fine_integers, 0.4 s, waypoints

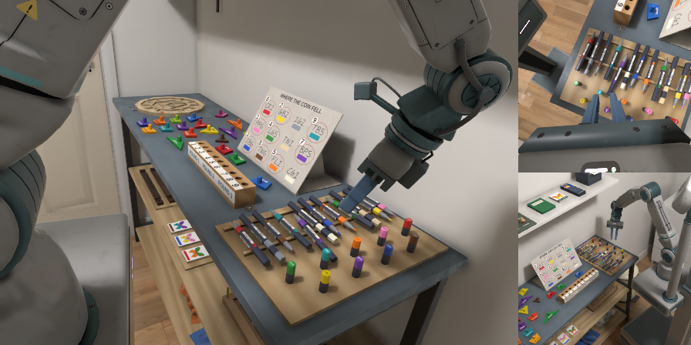R 501 82 141, -26 34 -90, 80 60 -1, 19. Base. Camera 202 -280 391, 33 84 -43, 94 -33 7
50103,8225,14106,-12194,-24457,-2664,1857,0,0,0

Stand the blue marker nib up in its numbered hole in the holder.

53364,20745,8213,-16315,-19978,-5661,1857,-7,0,0
